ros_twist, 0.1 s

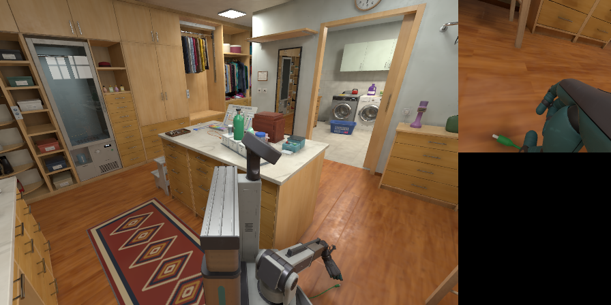R 572 322 132, 30 10 -95, 21 -98 -4, 12, tips 17 26 104, 18 70 105, 6 36 87, -9 32 79, -18 32 70. Base. Camera -125 -586 1475, -3 92 -39, 100 2 -3

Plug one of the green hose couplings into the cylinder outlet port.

twist: {linear: {x: -0.012, y: -0.008, z: -0.177}, angular: {x: -0.09, y: -0.01, z: 0.08}}
gripper: {position: 0.012}
thumb: {thumb_x: 0.000, thumb_y: 0.000, thumb_z: 0.000}
index: {index_x: 0.000, index_y: 0.000, index_z: 0.000}
middle: {middle_x: 0.000, middle_y: 0.000, middle_z: 0.000}
ring: {ring_x: 0.000, ring_y: 0.000, ring_z: 0.000}
little: {little_x: 0.000, little_y: 0.000, little_z: 0.000}
cmd_vel: {linear: {x: 0.000, y: 0.000}, angular: {z: 0.00}}
